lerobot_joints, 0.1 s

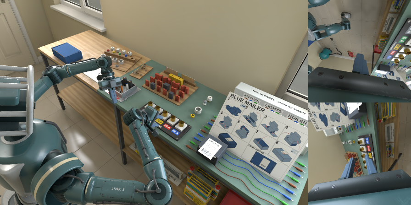R joints 92 59 -78 123 55 -81 156, 522 -227 1068, 74 -1 -67, -67 2 -74, 32. L joints 92 28 -74 80 115 -91 135, 481 46 1057, -20 -46 -86, 97 -23 -11, 0. Torso joints 362. Base. Camera -11 -665 1810, 56 49 -67, 67 -75 1
{"right_j1.pos": 92.0, "right_j2.pos": 58.5, "right_j3.pos": -77.9, "right_j4.pos": 123.1, "right_j5.pos": 54.9, "right_j6.pos": -80.7, "right_j7.pos": 156.4, "right_grip.pos": 29, "left_j1.pos": 91.7, "left_j2.pos": 27.9, "left_j3.pos": -74.1, "left_j4.pos": 80.3, "left_j5.pos": 115.0, "left_j6.pos": -90.9, "left_j7.pos": 134.9, "left_grip.pos": 0, "t1.pos": 361.7, "forward.pos": 0.0, "left.pos": 0.0, "turn_left.pos": 0.0}

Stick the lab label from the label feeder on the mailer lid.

{"right_j1.pos": 92.0, "right_j2.pos": 58.4, "right_j3.pos": -77.9, "right_j4.pos": 123.1, "right_j5.pos": 54.9, "right_j6.pos": -80.9, "right_j7.pos": 156.4, "right_grip.pos": 29, "left_j1.pos": 91.7, "left_j2.pos": 28.0, "left_j3.pos": -74.0, "left_j4.pos": 80.4, "left_j5.pos": 115.0, "left_j6.pos": -91.0, "left_j7.pos": 134.8, "left_grip.pos": 0, "t1.pos": 361.7, "forward.pos": -5.0, "left.pos": -22.0, "turn_left.pos": 0.0}
